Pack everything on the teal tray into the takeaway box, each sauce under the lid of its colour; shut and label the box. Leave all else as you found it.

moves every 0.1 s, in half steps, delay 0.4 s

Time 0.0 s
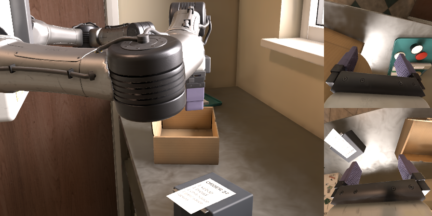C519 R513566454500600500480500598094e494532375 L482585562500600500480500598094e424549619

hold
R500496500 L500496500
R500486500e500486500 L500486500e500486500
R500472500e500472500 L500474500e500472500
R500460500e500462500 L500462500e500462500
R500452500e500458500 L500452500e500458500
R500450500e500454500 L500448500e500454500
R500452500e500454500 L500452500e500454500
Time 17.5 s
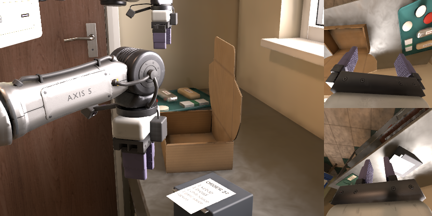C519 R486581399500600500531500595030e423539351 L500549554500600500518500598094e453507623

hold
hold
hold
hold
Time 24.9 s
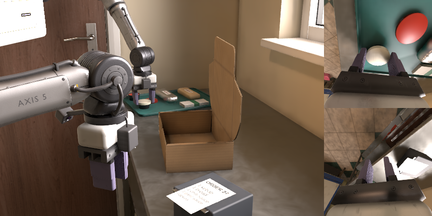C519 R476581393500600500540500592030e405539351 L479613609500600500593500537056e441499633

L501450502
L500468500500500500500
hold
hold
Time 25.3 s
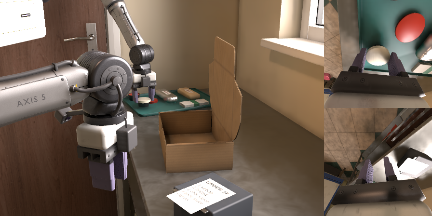C519 R476581392500600500540500592030e406539351 L479609609500600500593500537056e439497633

L500500500
hold
L501496495500498500500
L515480463500488500500
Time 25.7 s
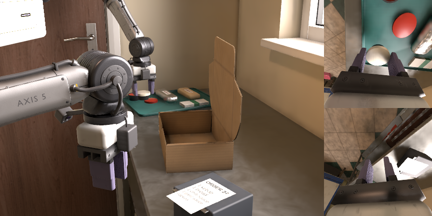C519 R476581392500600500540500592030e406539351 L479604609500600500593500537056e436492634

L530464429500478500500
L537456413500474500500
L538456410500474500500
L536460411500474500500
L536466409500474500500
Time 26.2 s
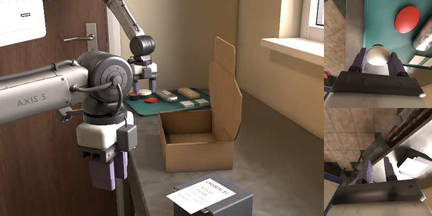C519 R476581393500600500540500592030e406539351 L481600604500600500591500542056e437492634

L538474408500472500500
L539482405500470500500
L540490402498470501500
L540496402498470501500e570558456
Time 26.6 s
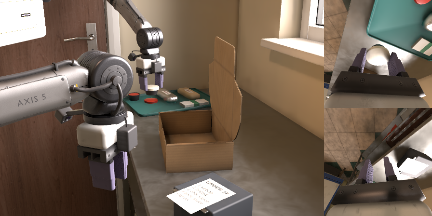C519 R476581392500600500540500592030e406539351 L489591584500600500580500560056e442497633

L538500403499472498500e572554448
L540500402499472498500e570550445
L538500403500470500500
L538500403500470500500
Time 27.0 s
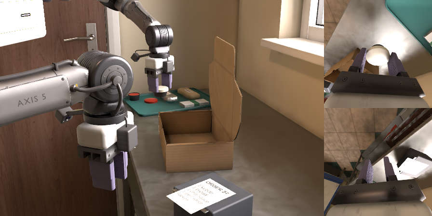C519 R476581392500600500540500592030e406539351 L497588563499600500565501576056e453509627

L538500403500470500500
L538500403500470500500
L538500403499472498500
L538500403499472498500
